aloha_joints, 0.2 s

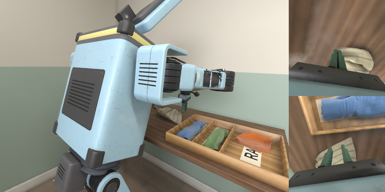R joints 103 23 -94 84 82 -82 -35, 542 -101 931, 7 1 -100, -99 -12 -7, 28. L joints 103 32 -95 104 84 -84 -7, 455 120 935, 0 0 -100, 98 17 0, 2. Torso joints 468. Base. Camera -370 -511 1246, 74 64 -22, 66 -75 2
[1.805, 0.557, -1.655, 1.819, 1.470, -1.465, -0.124, 0.02, 1.796, 0.406, -1.637, 1.472, 1.437, -1.423, -0.607, 0.26, 0.468, 0.000, 0.000, 0.000]

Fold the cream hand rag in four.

[1.805, 0.557, -1.656, 1.819, 1.470, -1.465, -0.123, 0.01, 1.786, 0.425, -1.669, 1.559, 1.450, -1.410, -0.611, 0.23, 0.468, 0.000, 0.000, 0.000]
